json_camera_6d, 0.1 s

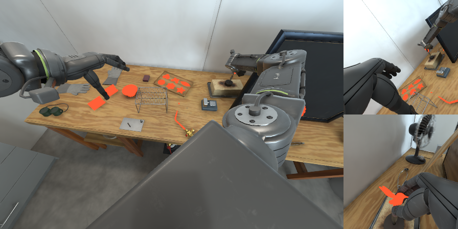R 441 -295 788, 5 -4 100, 100 7 -4, 12, tips 12 27 105, 20 52 105, 5 52 105, -9 36 47, -18 35 43. L -159 -92 326, 30 30 91, -49 86 -12, 81, tips 13 10 103, 18 -89 104, 3 -90 105, -11 -90 102, -24 -88 86. Base. Head -40 57. Camera 1473, 0 -54 -84
{"right": {"position": [0.441, -0.295, 0.788], "rotation": [0.066, -0.997, -0.046, 0.997, 0.068, -0.044], "gripper": 0.012, "thumb": [0.012, 0.027, 0.105], "index": [0.020, 0.052, 0.105], "middle": [0.005, 0.052, 0.105], "ring": [-0.009, 0.036, 0.047], "little": [-0.018, 0.035, 0.043]}, "left": {"position": [-0.159, -0.092, 0.326], "rotation": [0.817, 0.411, -0.405, -0.495, 0.860, -0.123], "gripper": 0.081, "thumb": [0.013, 0.010, 0.103], "index": [0.018, -0.089, 0.104], "middle": [0.003, -0.090, 0.105], "ring": [-0.011, -0.090, 0.102], "little": [-0.024, -0.088, 0.086]}, "base": [0.000, 0.000, 0.000], "head": [-0.699, 1.001]}

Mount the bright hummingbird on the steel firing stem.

{"right": {"position": [0.441, -0.295, 0.789], "rotation": [0.067, -0.997, -0.045, 0.997, 0.069, -0.043], "gripper": 0.000, "thumb": [0.013, 0.029, 0.104], "index": [0.020, 0.050, 0.105], "middle": [0.005, 0.051, 0.105], "ring": [-0.009, 0.035, 0.047], "little": [-0.018, 0.035, 0.043]}, "left": {"position": [-0.158, -0.093, 0.326], "rotation": [0.816, 0.411, -0.405, -0.495, 0.860, -0.123], "gripper": 0.081, "thumb": [0.013, 0.010, 0.103], "index": [0.018, -0.089, 0.104], "middle": [0.003, -0.090, 0.105], "ring": [-0.011, -0.090, 0.102], "little": [-0.024, -0.088, 0.086]}, "base": [0.000, 0.000, 0.000], "head": [-0.700, 1.000]}
